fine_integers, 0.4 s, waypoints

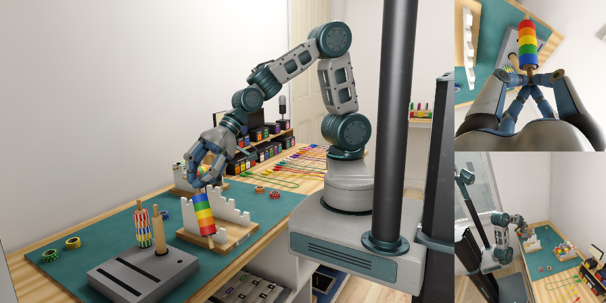R 375 262 1018, 22 67 -71, 24 66 71, 6, tips 0 -16 155, 17 0 156, 0 9 152, -8 0 152. Base. Camera -181 799 1294, 61 -75 -26, -78 -62 -7
37496,26245,101794,4787,27606,11453,564,0,-1589,15478,1694,0,15615,0,875,15164,-816,0,15159,0,0,0

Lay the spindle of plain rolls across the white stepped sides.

37466,22628,100535,9279,27957,11753,0,0,669,14025,-2007,0,12715,0,-1743,13020,1806,0,13019,19,1,-3
